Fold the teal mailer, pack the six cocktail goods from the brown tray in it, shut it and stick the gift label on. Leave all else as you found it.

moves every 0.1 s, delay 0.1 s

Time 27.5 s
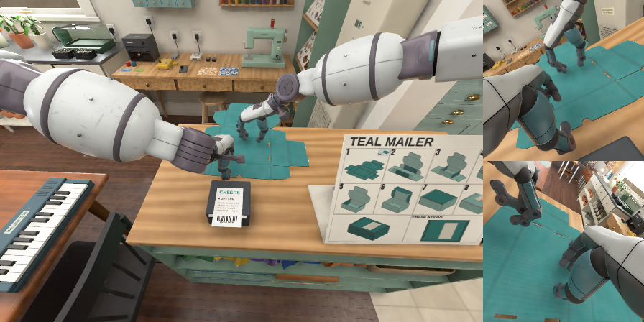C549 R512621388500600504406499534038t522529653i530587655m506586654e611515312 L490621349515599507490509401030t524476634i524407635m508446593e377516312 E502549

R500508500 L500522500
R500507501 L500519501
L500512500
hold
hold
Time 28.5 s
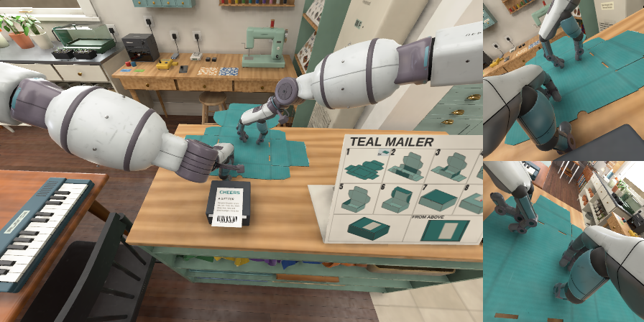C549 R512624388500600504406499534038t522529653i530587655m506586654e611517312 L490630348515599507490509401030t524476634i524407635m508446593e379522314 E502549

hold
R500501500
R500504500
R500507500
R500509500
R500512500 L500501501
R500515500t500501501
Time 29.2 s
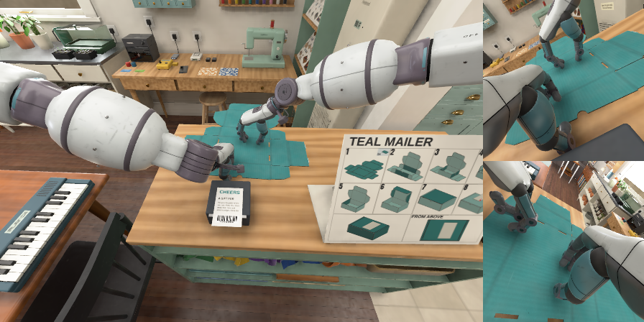C549 R512625388500600504406499534038t522528653i530587655m506586654e611518313 L490630349515599507490509401030t524476634i524407635m508446593e379523315 E502549

R500518500
R501521500t500502501
R501523500500499501500
R502524500t500503500
R502525500i501501501
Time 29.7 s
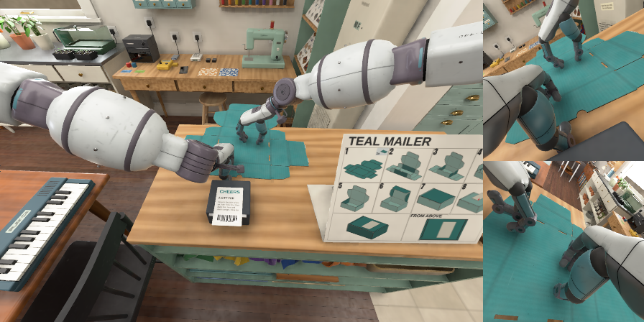C549 R512625389502600504406500534038t521528653i529586654m506586654e610518315 L490630349515599508490509401030t524476634i524407635m508446593e379523316 E502549

Ri501502501
Rt500504500
hold
Rt499505500
R502526499i501503501
L500502504
Rt499506500 L500503504
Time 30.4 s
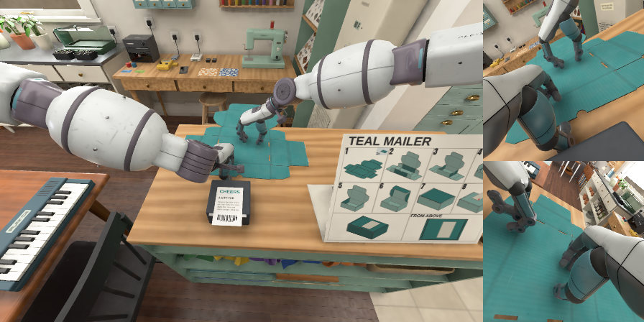C549 R512625389501600504406500534038t522528653i530586654m506586654e610518315 L490630349515599508490509401030t524476634i524407635m508446593e379523316 E502549

L500504504
Ri501503501 L500504504
hold
L500503503
hold
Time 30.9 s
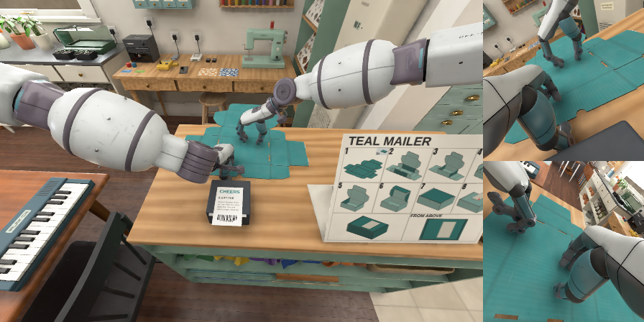C549 R512625389501600504406500535038t522528654i530586654m506586654e610518315 L490630349515599508490509401030t524476634i524407635m508446593e379523316 E502549

Rt499506499
Ri501503501 L500502504
hold
hold
L500503504
L500504504
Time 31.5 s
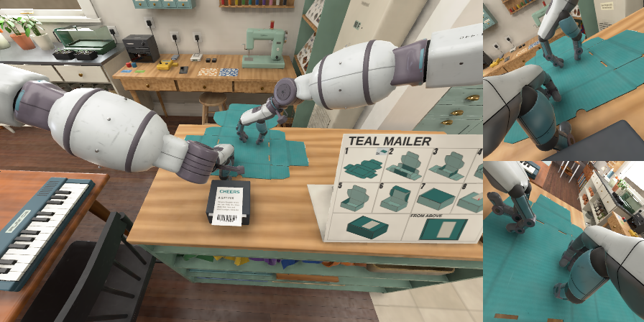C549 R512625389501600504406499534038t522528653i530587654m506586654e610519315 L490631349515599508490509401030t524476634i524407635m508446593e379524316 E502549

Rt499507499
L500504503
Ri501503501
hold
L499504504t501500500
Rt498507500
hold
Lt500501500
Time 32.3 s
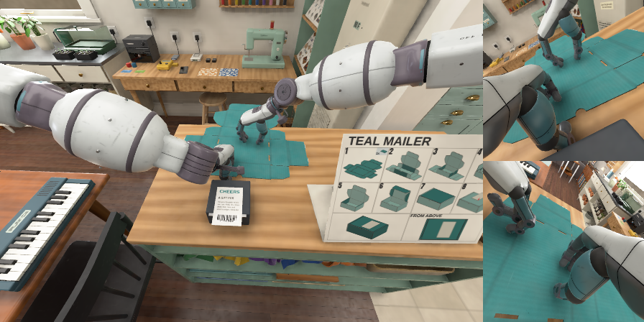C549 R512625389501600504406499534038t522529653i530587655m506586654e611519315 L490631349515599507490509401029t524476634i524407635m508446593e379524316 E502549

L500503505
Rt498507499 L500503506
L500503507
L501503508
L501503509
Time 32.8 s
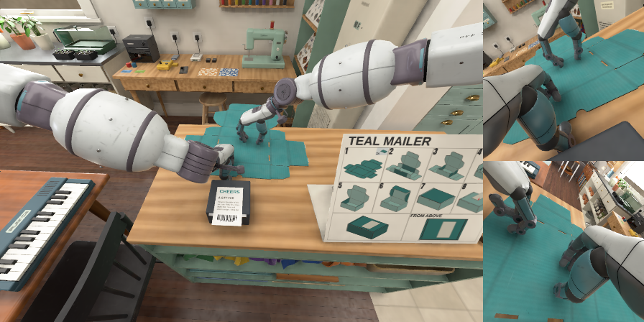C549 R512625389501600504406500535038t522529653i530587655m506586654e610518315 L490631350515599508490509401030t524477633i524407635m508446593e379524316 E502549

L500503509
L500503509
L500503509t499499500
L500503510
R500527500 L500503504
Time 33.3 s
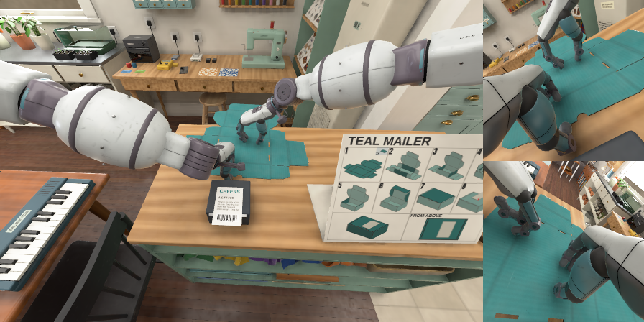C549 R512625389501600504406500535037t521529653i530587655m506586654e610518315 L491631352515599507490509401031t524478634i524407635m508446593e380523317 E502549

Lt499497499
Lt500497499
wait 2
Lt500498499
L499503506
L499504507
L499504509
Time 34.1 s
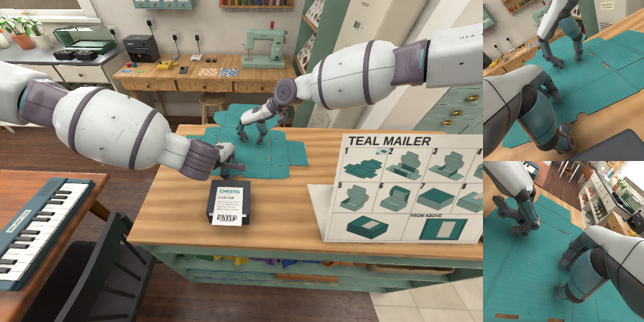C549 R512625389501600504406500535038t521529653i530587655m506586654e610518315 L491631352515599507490509401030t524477634i524407635m508446593e380524317 E502549

L500504510t500498498
Ri502502501 L500504510
L500504510
Lt500496498
Rt498508499 L500504510
L500504511
R500528500i501502501 L500503511t500495498
L500502511
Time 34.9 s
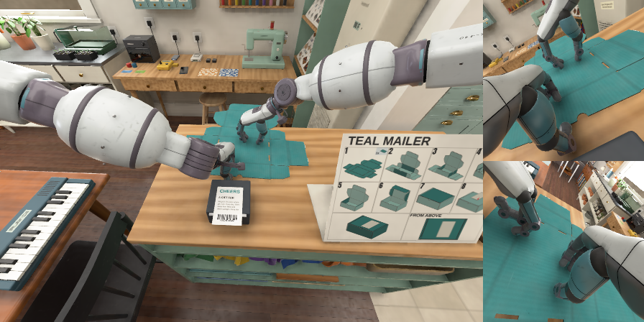C549 R512625390501600504406499535038t521529653i530587655m506586654e610519315 L491631352515599507490509401031t524478634i524407635m508446593e380523317 E502549

Rt499508499 L500501511t500494497
L500499511
L500498511
L501497512t500493496
L501495512
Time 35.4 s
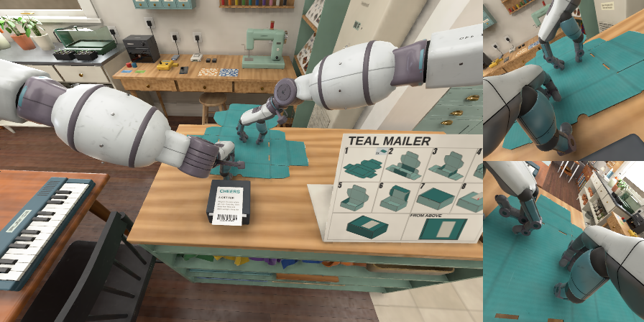C549 R512625390501600504406499535037t521529653i530587655m506586654e610519315 L491630353515599507490509401031t524478635i524407635m508446593e380523317 E502549

L501494512t500492495
L501493513t501492495
Rt500508499 L501492514
L501490515t502492495
L501489516t502492495
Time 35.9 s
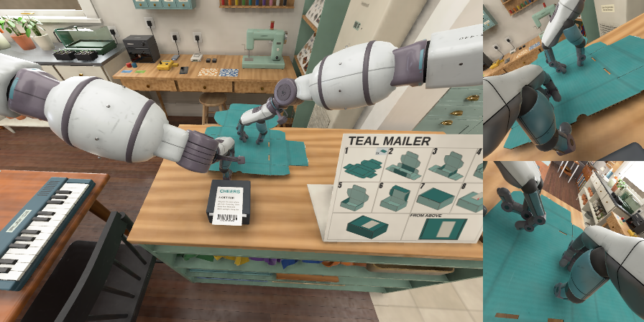C549 R512625390501600505406499535037t521529653i530587655m506586654e611519315 L491626354515599507489509401031t523478634i524407635m508446593e379520316 E502549

L501493515t503493495
hold
hold
Ri502502500
L501506509t502498501
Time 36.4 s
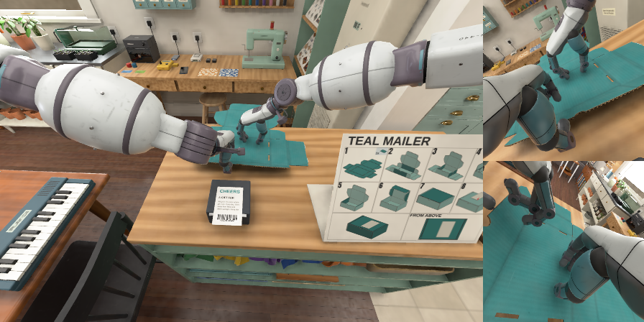C549 R512625390501600505406499535037t521529653i530587655m506586654e611519315 L491621356515599507489509401026t525473630i524407635m508446593e379516315 E502549

Lt502499502
Rt501507499 Lt502500503
Ri501501501 L499512503t502501502
L498519495499500500500t501501502
Rt502507499i501501501 L498524494
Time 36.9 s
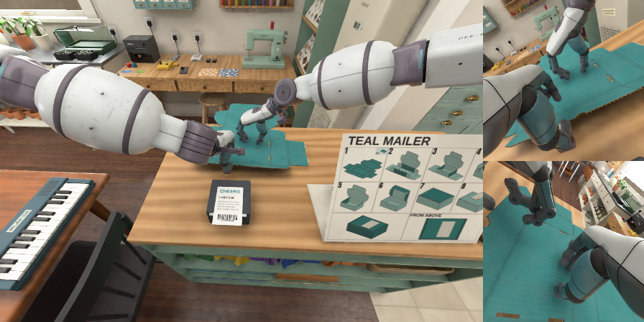C549 R512625390501600504406500535037t520529653i530588654m506586654e610519315 L491622355515599508490509401027t525474632i524407635m508446593e379517315 E502549

Ri500501501 L499524498
L500518504501500500500t499501501
Ri500501501 L500510510503500500500t499502501
Ri500501501 L498503513t498502501
L496498514501500500500t498502500
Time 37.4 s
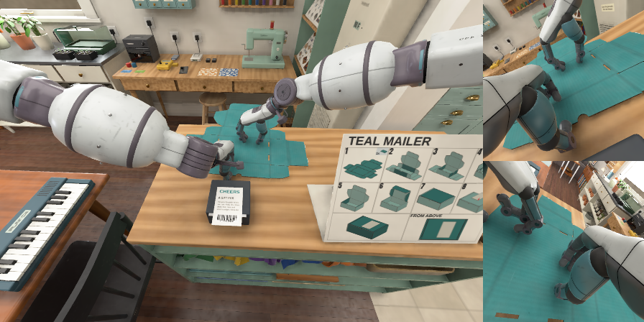C549 R512625389500600504406499534038t520529653i530587655m506586654e611519315 L490630353515598509489511401028t525475634i524407635m508446593e379523316 E502549

Rt502508500 L495495513
L495494512
Rt503508500i500501501 L494494513
Rt503508499 L493494514
L493491519t501499500
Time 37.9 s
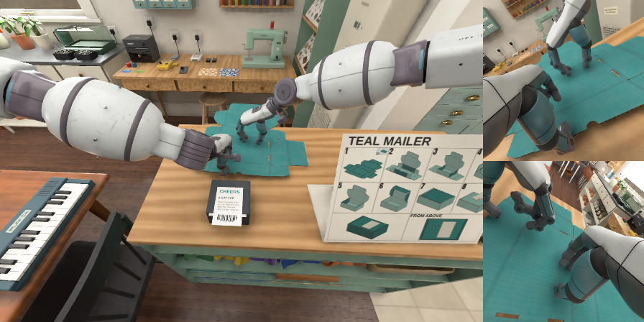C549 R512625389501600504406499534037t520529653i530586655m506586654e610519315 L488626358515598510489512401030t523477634i524407635m508446593e377520314 E502549

Ri499502500 L493487524
L494488525
Rt504509499 L497494522
L498498521
Ri500501501 L499499522
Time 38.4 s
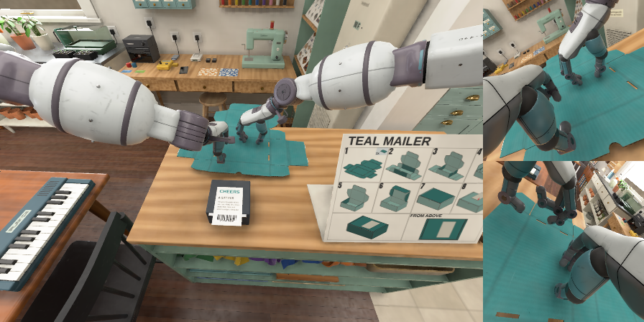C549 R512625389501600504406499534037t520529653i530587654m506586654e610519315 L485620368515598510489512401029t524476634i524407635m508446593e376515312 E502549

L500503526501500499500
Rt505508500 L502506530503500499500
L502508523503500499500
L501505512
hold
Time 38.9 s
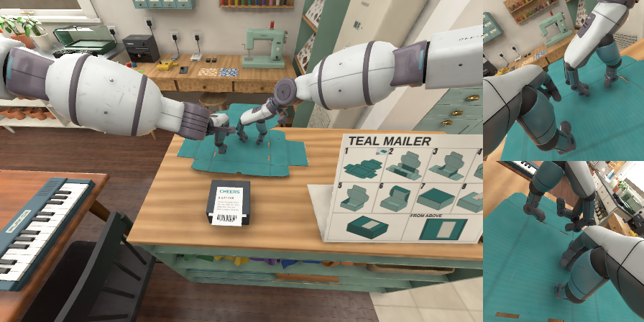C549 R512625389501600504406499534037t520529653i530587655m506586654e610519315 L486620379516598513489515402029t524476634i524407635m508446593e378515314 E502549

Rt505509499
L498500493498500501500
Rt506509499 L497497480496500501500
L497501469
L496510465498500500500
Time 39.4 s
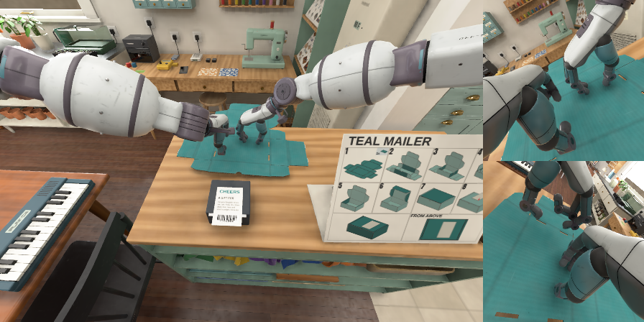C549 R511625389501600504406500533037t521529653i530587655m506586654e610519315 L485619374515598512489513401029t524476634i524407635m508446593e377514312 E502549

Rt506508499 L496512476
L498507493
hold
hold
hold
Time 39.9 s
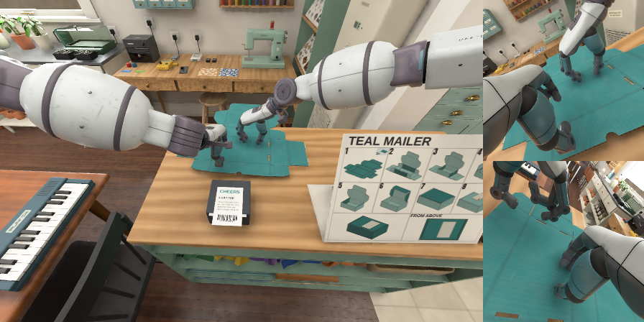C549 R512625389501600504406499533037t521529653i530587655m506586654e611519315 L484620363515598511489512401029t524476634i524407635m508446593e373516310 E502549

Rt507508499
L500504504
L499505505
L499506506
hold
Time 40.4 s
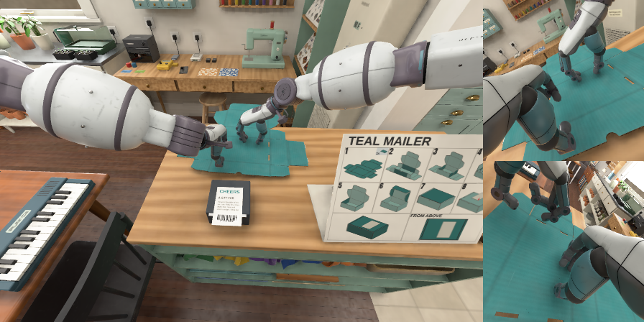C549 R512625389500600504406499533037t521529653i530587655m506586654e611520315 L483621363515598510489512401029t524476634i524407635m508446593e373516310 E502549

hold
hold
L508505483498500500500
L515508465496500500500
L516516469496500500500
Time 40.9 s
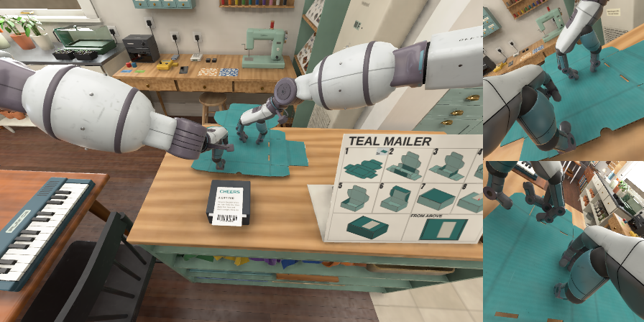C549 R512625389501600504406499533038t521529653i530587655m506586654e611520315 L486622358515598509489511401029t524476634i524407636m508446593e374516311 E502549

L513521485497500500500
Ri499501500 L507521497
Rt508509500 L502516503
L500513503
Rt508508500 L500511504
